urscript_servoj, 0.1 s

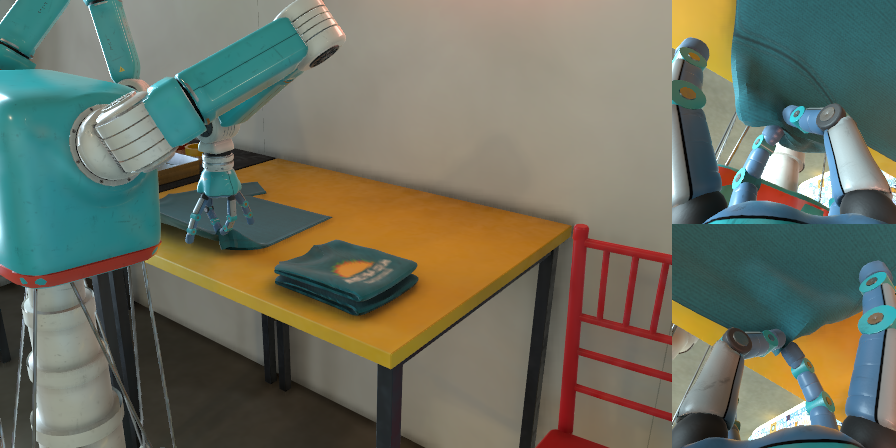R joints 115 43 -111 132 -85 52 12, 296 -118 53, -3 1 -100, 2 -100 -1, 1, tips 0 -8 122, 76 0 122, 0 6 121, -76 0 122. L joints 147 29 -145 137 -22 22 39, 247 160 81, -21 0 -98, 97 -12 -21, 2, tips 0 8 121, 75 0 122, 0 -7 121, -75 0 122. Torso joints 373. Base. Camera -440 -1147 534, 67 65 -36, 69 -72 -1
servoj([2.0007, 0.7514, -1.9394, 2.3020, -1.4816, 0.8995, 0.2062]) # right
rq_move(254) # right
set_thumb([0.000, -0.008, 0.122]) # right
set_index([0.076, 0.000, 0.122]) # right
set_middle([0.000, 0.006, 0.121]) # right
set_ring([-0.076, 0.000, 0.122]) # right
servoj([2.5597, 0.5118, -2.5256, 2.3950, -0.3857, 0.3900, 0.6773]) # left
rq_move(252) # left
set_thumb([0.000, 0.008, 0.121]) # left
set_index([0.075, 0.000, 0.122]) # left
set_middle([0.000, -0.007, 0.121]) # left
set_ring([-0.075, 0.000, 0.122]) # left
set_torso([0.373])
set_base([0.000, 0.000, 0.0000])

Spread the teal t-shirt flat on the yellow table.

servoj([1.9954, 0.7581, -1.9283, 2.2606, -1.4272, 0.9155, 0.1329]) # right
rq_move(255) # right
set_thumb([0.000, -0.002, 0.119]) # right
set_middle([0.000, -0.003, 0.116]) # right
servoj([2.5399, 0.5555, -2.5250, 2.3272, -0.3701, 0.4994, 0.6406]) # left
rq_move(255) # left
set_thumb([0.000, 0.002, 0.118]) # left
set_middle([0.000, 0.002, 0.116]) # left
set_base([0.000, 0.000, 0.0001])
